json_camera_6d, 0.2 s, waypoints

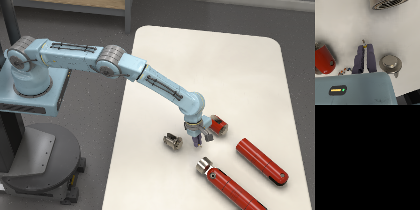R 156 151 1597, 16 81 56, -71 49 -51, 8. Base. Camera 1317, 6 -67 -74
{"arm": {"position": [0.156, 0.151, 1.597], "rotation": [0.684, 0.322, -0.654, -0.712, 0.487, -0.506], "gripper": 0.008}, "base": [0.000, 0.000, 0.000]}

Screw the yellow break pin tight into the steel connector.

{"arm": {"position": [0.146, 0.176, 1.568], "rotation": [0.607, 0.107, -0.788, -0.727, 0.477, -0.495], "gripper": 0.005}, "base": [0.000, 0.000, 0.000]}
